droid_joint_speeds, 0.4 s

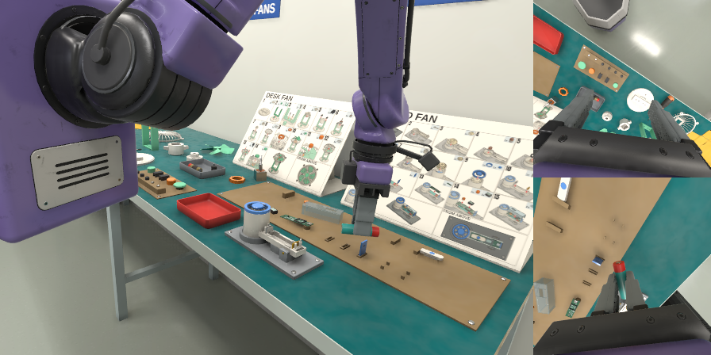R joints 164 29 -25 122 136 40 55, 371 -437 88, 0 0 -100, -95 -32 0, 17. L joints 151 40 39 89 -13 -109 63, 510 279 329, 0 0 -100, 0 100 0, 94. Torso joints 697. Base. Camera -196 -498 342, 87 38 -31, 42 -90 6

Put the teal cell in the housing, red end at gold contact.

[0.15, -0.51, 0.39, 0.43, 0.47, -0.10, 1.31, 0.91, 0.00, -0.01, 0.00, 0.00, 0.00, 0.00, 0.00, 0.00, -0.001, 0.000, 0.000, 0.000]
